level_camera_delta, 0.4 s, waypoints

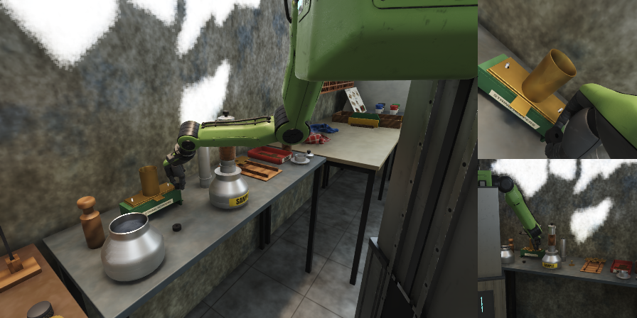R -216 371 772, 9 99 13, -77 -1 64, 11, tips 15 29 124, 15 65 125, 6 44 63, -10 43 56. Base. Camera 480, -1 34 94, 100 2 0

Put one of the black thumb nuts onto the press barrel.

R451481544497520500489t501512497i501489497m500500501r500499500 B500500500
